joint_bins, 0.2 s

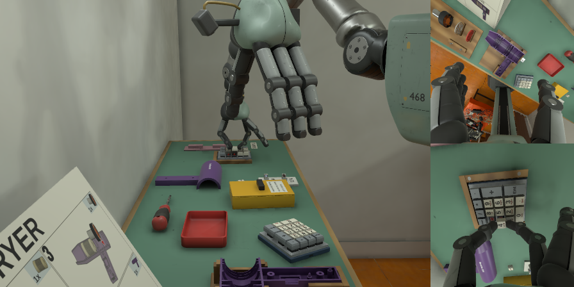R joints 14 132 -61 114 -36 23 -52, 225 -639 56, 1 0 -100, -86 51 -1, 14, tips 0 -18 145, 23 98 133, 0 14 146, -23 97 133. L joints 136 -2 -134 62 -77 60 -128, 607 65 303, 0 0 -100, 0 -100 0, 126, tips 0 76 145, 23 -74 147, 0 -74 147, -23 -74 147. Torso joints 633. Base. Camera 921 520 407, -46 -85 -25, -88 48 -2

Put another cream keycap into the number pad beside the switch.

127 127 129 128 128 128 128 21 128 128 128 128 128 128 128 128 128 128 128 128 128 128 128 128 128 128 128 255 128 128 128 128 128 128 128 128 128 128 128 128 128 128 128 128
